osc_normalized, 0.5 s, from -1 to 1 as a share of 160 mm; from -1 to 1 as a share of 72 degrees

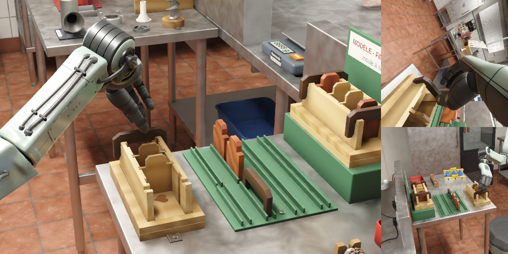R 541 336 129, 44 5 -90, -1 100 5, 30, tips 20 31 149, 27 81 150, 5 81 150, -16 81 146. Base. Camera 237 -780 694, 31 84 -45, 94 -35 0

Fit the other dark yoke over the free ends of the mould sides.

[0.409, -0.402, -0.060, -0.013, 0.008, -0.465, 0.47, 0.000, 0.000, 0.000, 0.000, 0.000, 0.000, 0.000, 0.000, 0.000, 0.000, 0.000, 0.000, 0.000, 0.000, 0.000]
